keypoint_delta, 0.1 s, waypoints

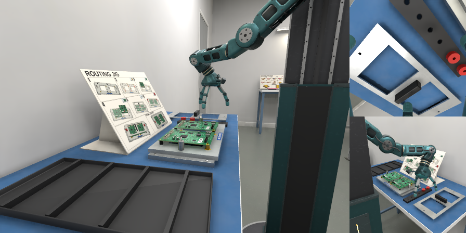R 185 134 945, 0 100 0, -100 0 4, 148, tips 0 -88 150, 76 44 151, -76 44 151. Base. Camera 232, 0 21 98, 100 2 0

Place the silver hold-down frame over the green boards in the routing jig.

R500500499500500501500501501t500500500i500499500m500500500 B429498535
